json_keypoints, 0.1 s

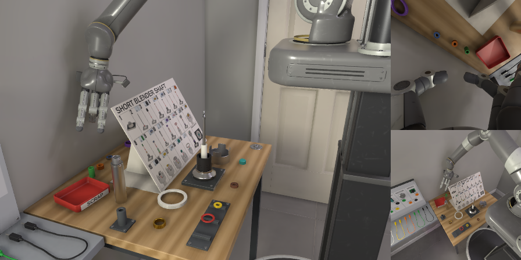R 735 86 971, 17 13 -98, -54 84 2, 30, tips 0 -28 157, 30 124 157, 0 26 160, -30 122 159. Base. Camera 68 884 1326, 33 -87 -38, -94 -35 -1
{"arm": {"points": [714.1, 69.7, 1087.9, 748.6, 64.6, 970.3, 721.4, 107.1, 971.3], "thumb": [0.0, -27.9, 157.5], "index": [30.3, 124.5, 157.1], "middle": [0.0, 25.9, 160.2], "ring": [-30.3, 122.3, 159.2]}, "base": [0.0, 0.0, 0.000]}

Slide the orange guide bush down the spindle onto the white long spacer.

{"arm": {"points": [712.3, 69.3, 1047.2, 747.8, 63.9, 929.9, 720.3, 106.9, 930.8], "thumb": [0.0, -28.2, 157.5], "middle": [0.0, 26.4, 160.1], "ring": [-30.3, 125.1, 156.5]}}
